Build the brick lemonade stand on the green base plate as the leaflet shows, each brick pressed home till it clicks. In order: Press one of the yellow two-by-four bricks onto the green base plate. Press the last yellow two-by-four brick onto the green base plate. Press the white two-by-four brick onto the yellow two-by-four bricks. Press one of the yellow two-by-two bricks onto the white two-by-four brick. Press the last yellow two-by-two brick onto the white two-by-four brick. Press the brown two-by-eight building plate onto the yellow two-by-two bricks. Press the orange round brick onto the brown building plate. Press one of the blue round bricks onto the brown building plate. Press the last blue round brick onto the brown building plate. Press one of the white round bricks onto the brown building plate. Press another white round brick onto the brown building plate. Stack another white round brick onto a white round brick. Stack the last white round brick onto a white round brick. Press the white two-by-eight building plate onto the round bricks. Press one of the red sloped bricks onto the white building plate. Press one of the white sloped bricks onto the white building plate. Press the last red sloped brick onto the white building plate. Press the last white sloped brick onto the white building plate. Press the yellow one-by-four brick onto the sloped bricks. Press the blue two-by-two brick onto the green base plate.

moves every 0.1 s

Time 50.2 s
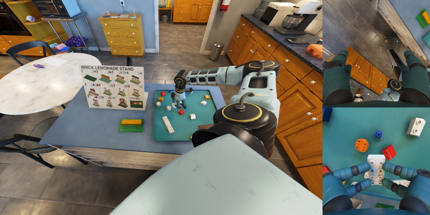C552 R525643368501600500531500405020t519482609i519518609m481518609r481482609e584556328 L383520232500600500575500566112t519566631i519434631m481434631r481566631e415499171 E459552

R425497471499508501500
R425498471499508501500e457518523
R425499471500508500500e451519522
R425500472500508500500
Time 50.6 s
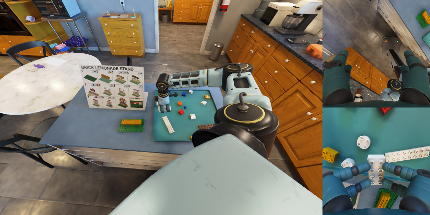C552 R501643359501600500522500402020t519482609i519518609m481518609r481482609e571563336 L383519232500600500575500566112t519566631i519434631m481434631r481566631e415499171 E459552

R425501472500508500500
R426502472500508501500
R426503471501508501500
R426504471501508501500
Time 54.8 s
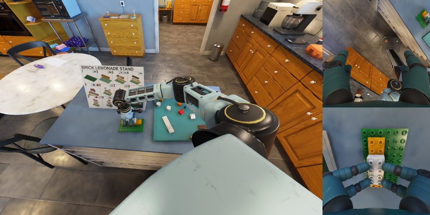C552 R451652342500600503501503400020t519481609i519517608m481517608r481481609e525578337 L383520232500600500575500566112t519566631i519434631m481434631r481566631e415499172 E459552

R501514500
hold
hold
hold
R501506500t500503499i500496499m500496499r500505498
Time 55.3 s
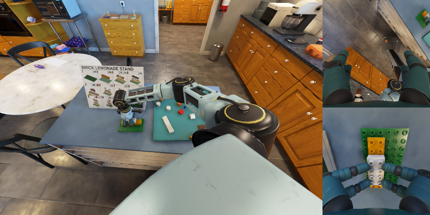C552 R451652343500600503501503400020t519481608i519518607m481517607r481481608e524578337 L383520232500600500575500566112t519566631i519434631m481434631r481566631e414499172 E459552

R501500500t500500501i500500501m500500501r500500501
R501498500t500498500i500502500m500502500r500498500
R501497500t500495500i500504500m500505500r500496500
R502495499t500493501i500506501m500507501r500494501
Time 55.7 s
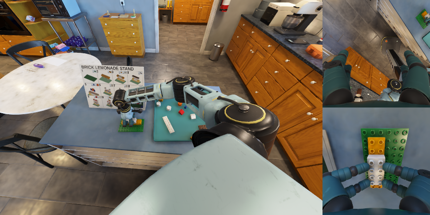C552 R451652342500600502501502400023t519480608i519519608m481519607r481480608e526578336 L383520232500600500575500566112t519566631i519434631m481434631r481566631e416499171 E459552

R503492499500501500500t500495501i500506502m500507502r500495501
R507484499499503500500m500504502
R513478500498508500500r500498501
R529476502498518501500e530486511
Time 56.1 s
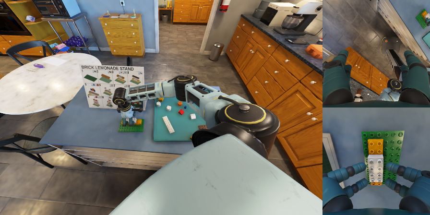C552 R453648342500600502498502400033t519475609i519524609m481525609r481475609e528576337 L384519232500600500575500566112t519566631i519434631m481434631r481566631e416499171 E459552

R546478506498529501500e546487511
R561483511499538500500
R569489517499542500500
R569495525499544499500
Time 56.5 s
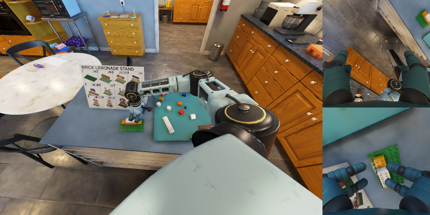C552 R469642344499600501462500408034t519475609i519525609m481525610r481475610e545572340 L384520232500600500575500566112t519566631i519434631m481434631r481566631e416499171 E459552

R566499533499545499500
R559502540499545499500
R553504547500545499500
R546506553500545499500
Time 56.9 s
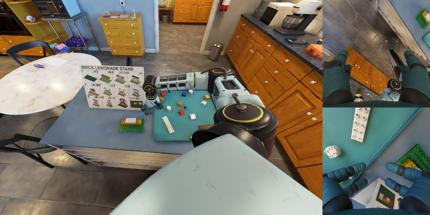C552 R489642357500600500422500438034t519475609i519525609m481525610r481475610e561569338 L383520232500600500575500566112t519566631i519434631m481434631r481566631e415499171 E459552

R540508558500545500500
R532509564500545500500
R524511567501544500500
R516512567501542500500
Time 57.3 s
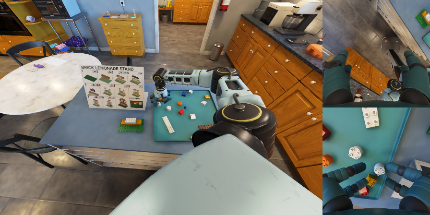C552 R500645377500600499401500484034t519475609i519525609m481525610r481475610e562569338 L383520232500600500575500566112t519566631i519434631m481434631r481566631e415499171 E459552

R508513563501539499500
R503513551501533499500
R499511538502525499500
R499507521502515500500
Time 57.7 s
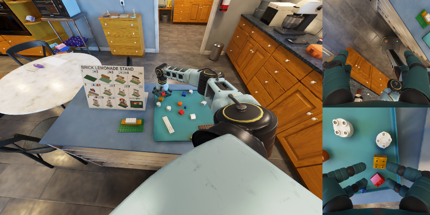C552 R503649395500600498403500524034t519475609i519525609m481525610r481475610e550572339 L384520232500600500575500566112t519566631i519434631m481434631r481566631e415499171 E459552

R499504509
hold
hold
hold
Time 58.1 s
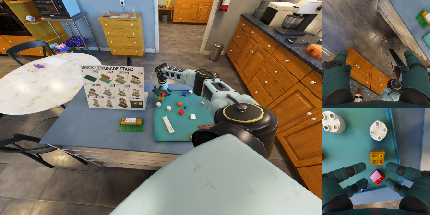C552 R502650398500600500405500530034t519475609i519525609m481525610r481475610e547573340 L384520232500600500575500566112t519566631i519434631m481434631r481566631e415499171 E459552

hold
R500499499
hold
R500498498
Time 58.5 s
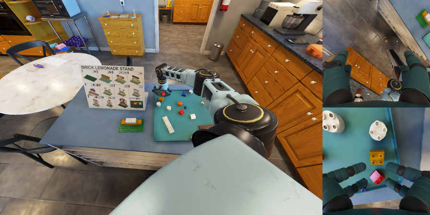C552 R502650398500600500405500530034t519475609i519525609m481525610r481475610e547573340 L384520232500600500575500566112t519566631i519434631m481434631r481566631e415499171 E459552

hold
hold
hold
R499503499
R499507499t500502500i500497499m500497499r500503499
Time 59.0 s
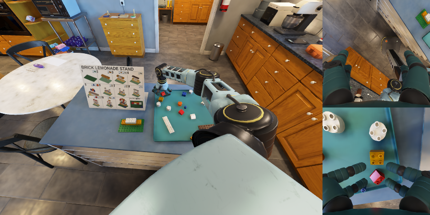C552 R502650398500600500405500530034t519475609i519525609m481525610r481475610e547573340 L384520232500600500575500566112t519566631i519434631m481434631r481566631e415499171 E459552

R499512499i500498500m500498500r500502500
R500514499t500503499i500496498m500497498r500503498
R500514499t500501500i500499500m500499500r500501500
R500513499
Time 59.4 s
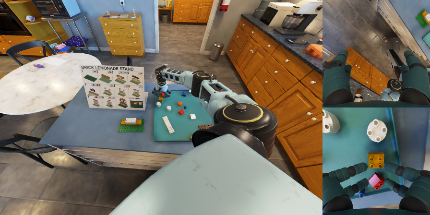C552 R501655398500600500405500530028t519478609i519522608m481523609r481477609e544575339 L384520232500600500575500566112t519566631i519434631m481434631r481566631e415499171 E459552

Ri500501501
R501504499
hold
hold
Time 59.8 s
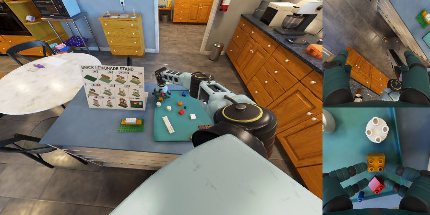C552 R502657398500600500405500530029t519477609i519523609m481523609r481477609e543576339 L384520232500600500575500566112t519566631i519434631m481434631r481566631e415499171 E459552

hold
Rt500505500i500495500m500495500r500505500
R500500499
Rt500505500i500495500m500495500r500505500
Rt500505500i500495500m500495500r500505500
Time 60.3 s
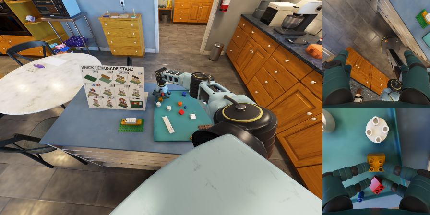C552 R502657398500600500405500530020t519482609i519518609m481518609r481482609e543576339 L384520232500600500575500566112t519566631i519434631m481434631r481566631e415499171 E459552

Rt500505500i500495500m500495500r500505500
Rt500502498i500497498m500498498r500503498
Rt500504496i500493495m500496496r500504496
Rt500505495i500491493m500495495r500505495
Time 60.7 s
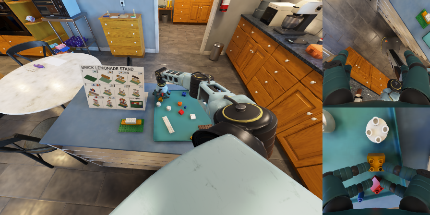C552 R501657398500600500405500530020t519482609i519518609m481514607r481486607e543576339 L384520232500600500575500566112t519566631i519434631m481434631r481566631e415499171 E459552

hold
R501500499t500507496i500491495m500496498r500504498
Rt500507497m500498500r500502500
hold
R501492499
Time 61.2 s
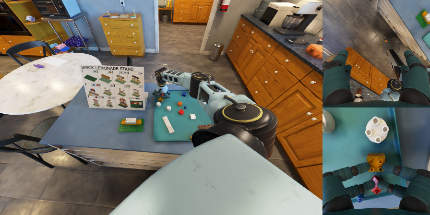C552 R501657398500600500405500530020t519482609i519518609m481510605r481491605e543576339 L384520232500600500575500566112t519566631i519434631m481434631r481566631e415499171 E459552

R501479498
R500462493500497500500
R499447484500491500500
R496441470500482500500e537474503
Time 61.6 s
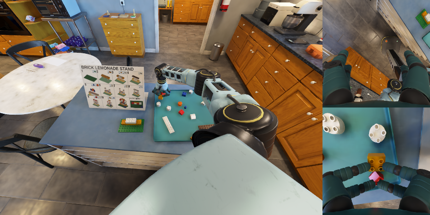C552 R501648396500600500404500527020t519483609i519518610m481509605r481491605e550572339 L384520232500600500575500566112t519566631i519434631m481434631r481566631e415499170 E459552

R491443454500473500500e538474500
R485454440499466499500
R477466431499461499500
R469478429498458499500
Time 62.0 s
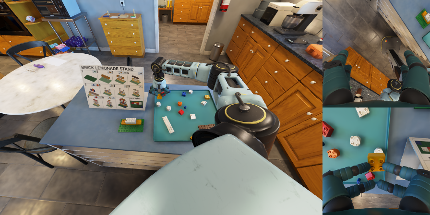C552 R496632380500600502400500493020t519483609i519518610m481509605r481491605e561565339 L384520232500600500575500566112t519566631i519434631m481434631r481566631e415499171 E459552

R460488429498457499500
R453497433498456500500
R446504438498455500500
R439510445499455500500
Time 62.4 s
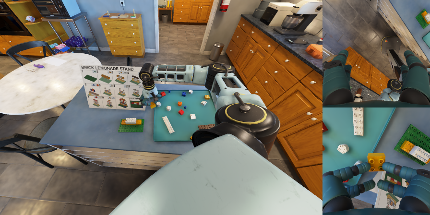C552 R482629358500600501415501447020t519483609i519519610m481509605r481491605e556566340 L383520232500600500575500566112t519566631i519434631m481434631r481566631e415499171 E459552

R434515453499456500500
R430518461500457500500
R427521469500458501500e428510493
R428522477500459501500i500489493e426507487
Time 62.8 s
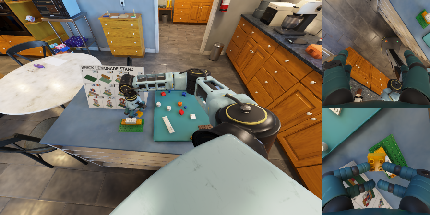C552 R460635345501600500451500413020t519483609i519519610m481509605r481491605e535572340 L384520232500600500575500566112t519566631i519434631m481434631r481566631e415499171 E459552

R430523485500460501500e427506480
R439522492500465501500
R452520496501471501500
R469515499501480502500
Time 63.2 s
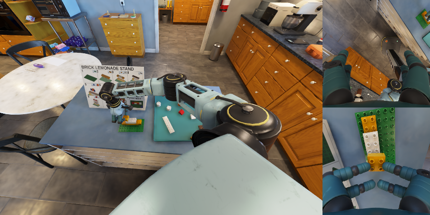C552 R439642341502600499490499401020t519483609i519518610m481509605r481491605e513573333 L384520232500600500575500566112t519566631i519434631m481434631r481566631e416499171 E459552

R484508501
hold
R500501501
hold
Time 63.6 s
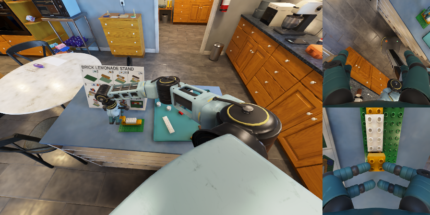C552 R435645341500600500500500400020t519483609i519518610m481509605r481491605e509574331 L384520232500600500575500566112t519566631i519434631m481434631r481566631e416499171 E459552

hold
hold
hold
R502500500
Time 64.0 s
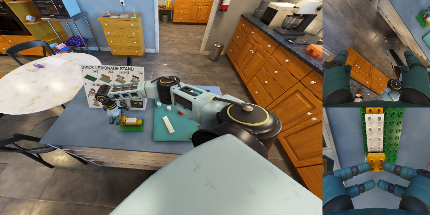C552 R435645341500600500499500400020t519483609i519518610m481509605r481491605e509574331 L384520232500600500575500566112t519566631i519434631m481434631r481566631e416499171 E459552

R502500501
hold
hold
hold
R501502500499500500500
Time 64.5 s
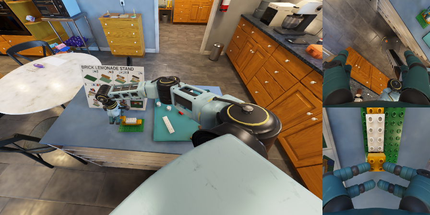C552 R435645342500600500499500400020t519483609i519518610m481509605r481491605e509574331 L384520232500600500575500566112t519566631i519434631m481434631r481566631e416499171 E459552

R501505501499499499500
R501508501
R501510501499499499500
R502510500499500500500
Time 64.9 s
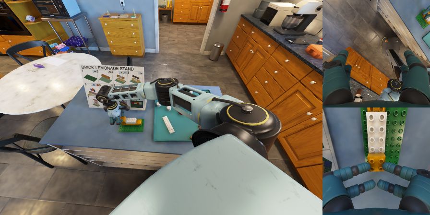C552 R434648342501600499500499400020t519483609i519518610m481509605r481491605e508575330 L384520232500600500575500566112t519566631i519434631m481434631r481566631e416499171 E459552

R502509499
R502506500
hold
hold
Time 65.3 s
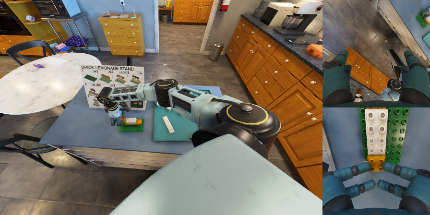C552 R435650342501600498500498400020t519483609i519518610m481509605r481491605e507576329 L384520232500600500575500566112t519566631i519434631m481434631r481566631e416499171 E459552

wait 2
R502500499
R502501499
R502503499
R502505500
R501506500
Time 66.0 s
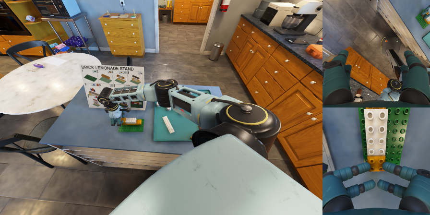C552 R435651342501600498500498400020t519483609i519518610m481509605r481491605e507576329 L384520232500600500575500566112t519566631i519434631m481434631r481566631e416499171 E459552

R502508500
R502510500
R502510500
Rt500505498
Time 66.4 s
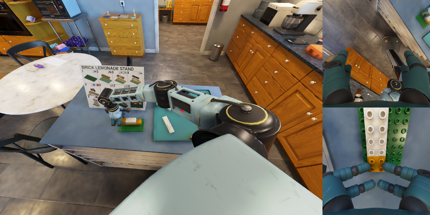C552 R434652343501600498500498400020t519483608i519519609m481509605r481491605e506577328 L383520232500600500575500566112t519566631i519434631m481434631r481566631e415499172 E459552

hold
hold
R502503500t500503499i500494497
R502500500t500501500i500500501
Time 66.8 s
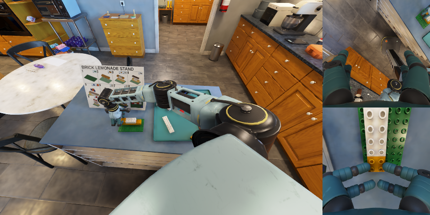C552 R434652343501600498500498400020t519482608i519519608m481509605r481491605e506576328 L383520232500600500575500566112t519566631i519434631m481434631r481566631e415499172 E459552

R502498500t500498500i500502500m500502500r500498500
R501497500t500495500i500505500m500505500r500495500
R501495500t500491502i500508502m500512502r500488502
R503492500t500494501m500513503r500487503
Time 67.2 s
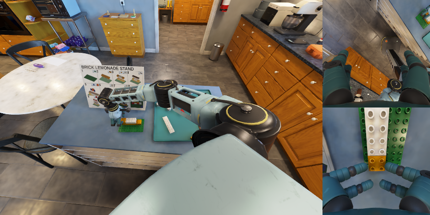C552 R435651342501600498500498400031t519477609i519524609m481516606r481484606e507576328 L384519232500600500575500566112t519566631i519434631m481434631r481566631e416499171 E459552

R508485501501498501500i500503501m500511504r500489504
R516478504502495501500t500499500r500493503
R533476510502488501500
R551479516501482500500m500502501
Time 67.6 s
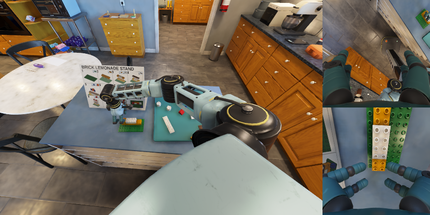C552 R441645344500600501508501400034t519475609i519526610m481524609r481476609e513574333 L384520232500600500575500566112t519566631i519434631m481434631r481566631e416499171 E459552

R567485521500479500500
R575490524499477500500
R579493525499478499500
R580496525499478499500
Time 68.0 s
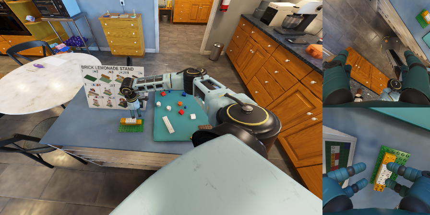C552 R464641352499600501532501405034t519475609i519526610m481525609r481475609e535571340 L384519232500600500575500566112t519566631i519434631m481434631r481566631e415499171 E459552

R580497525499479499500
R579499525499479499500
R579500526499480499500
R580501526500480499500
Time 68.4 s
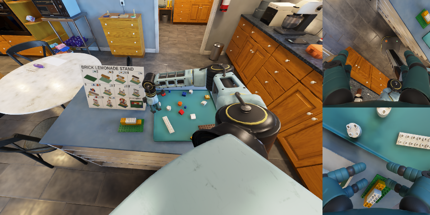C552 R489641360499600500553501415034t519475609i519526610m481525609r481475609e558566340 L384519232500600500575500566112t519566631i519434631m481434631r481566631e415499171 E459552

R580501525500480499500
R579501525500480499500
R579502525500480499500
R578503525500480499500
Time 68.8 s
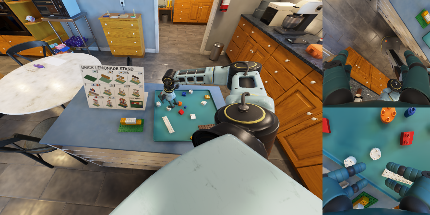C552 R515642369500600500571500430034t519475609i519526610m481525609r481475609e576560334 L383519232500600500575500566112t519566631i519434631m481434631r481566631e415499171 E459552

R578504525500480499500
R578504525500481500500
R579504525500481500500
R579504525500480500500
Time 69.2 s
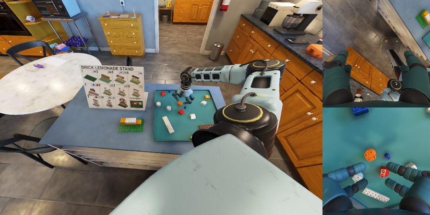C552 R540643377499600500585500447034t519475609i519526610m481525609r481475609e586555327 L383519232500600500575500566112t519566631i519434631m481434631r481566631e415499171 E459552

R578505525501479499500
R578506525501479499500
R578506525501479499500
R578507524501478499500
